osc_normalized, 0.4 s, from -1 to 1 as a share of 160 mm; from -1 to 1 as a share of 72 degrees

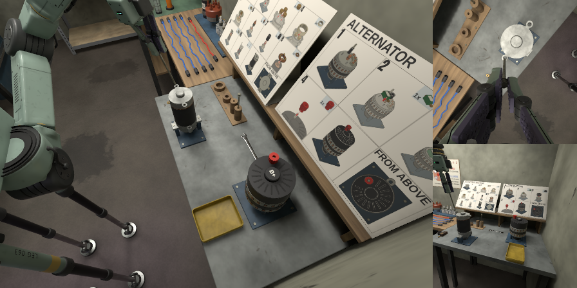R 594 200 331, 20 -3 -98, -79 -59 -15, 6. Base. Camera 562 -398 679, 17 54 -82, 93 -35 -4

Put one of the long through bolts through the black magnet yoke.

[0.018, -0.014, -0.062, 0.001, 0.005, -0.006, 1.00, 0.000, 0.000, 0.000]
